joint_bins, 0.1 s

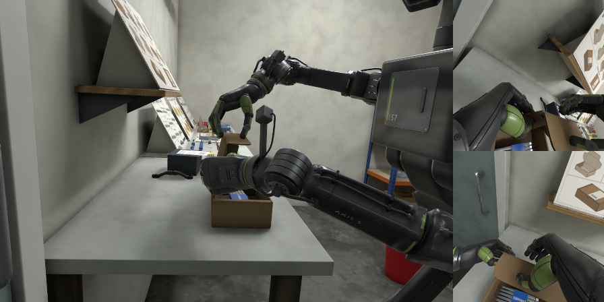R joints 101 31 -98 106 58 -56 96, 534 2 1058, 7 42 -90, 100 -1 7, 38, tips 18 18 125, 21 71 125, 4 71 125, -12 72 121, -27 74 109. L joints 30 28 -28 93 79 -38 55, 565 48 994, 1 -99 -13, -98 -4 19, 2, tips 12 -28 124, 20 -42 121, 5 -49 123, -12 -55 121, -24 -60 109. Torso joints 433. Base. Camera 592 681 1144, -7 -98 -19, -100 6 5

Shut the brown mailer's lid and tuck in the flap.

126 126 130 120 143 128 117 120 127 128 128 128 128 128 128 128 128 128 128 128 128 128 128 128 128 128 128 128 128 127 0 128 128 128 128 128 127 128 128 128 128 128 128 128 128 128 129 128 128 128
